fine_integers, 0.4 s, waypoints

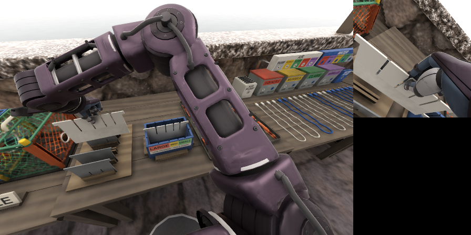R 528 64 232, 2 0 -100, 96 -27 2, 0, tips 13 35 104, 20 44 105, 5 44 104, -8 35 47, -18 34 43. Base. Head -31 44. Camera 122 -42 529, 62 -37 -69, -51 -86 0
52771,6351,23160,24977,18860,228,0,1292,3532,10383,2014,4421,10548,534,4449,10443,-805,3538,4743,-1824,3435,4277,0,0,0,-5338,7664

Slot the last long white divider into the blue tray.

47759,-7847,22939,24773,18705,503,0,1957,7293,7640,1404,2294,9259,333,2615,9173,-817,3464,4818,-1797,3439,4266,11,-22,0,-5339,7665
